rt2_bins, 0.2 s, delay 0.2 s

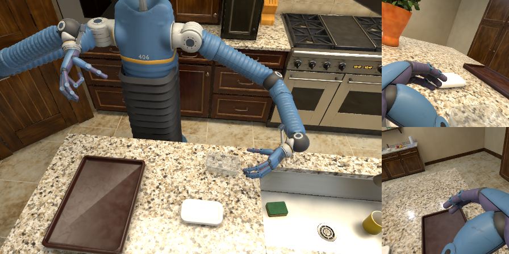R 592 -59 437, 35 70 -62, 86 -51 -8, 116, tips 15 -27 139, 24 111 142, 6 111 142, -9 31 71. L 612 561 103, -8 -91 -40, -97 16 -16, 116, tips 15 27 139, 23 -111 142, 6 -111 142, -11 -112 137. Camera 1316 384 1024, -69 -7 -72, -10 99 0

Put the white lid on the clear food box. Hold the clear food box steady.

0 128 128 128 128 128 128 0 128 128 128 128 128 128 128 128 128 128 128 128 128 128 127 128 128 128 0 128 128 128 128 128 128 128 128 128 128 128 128
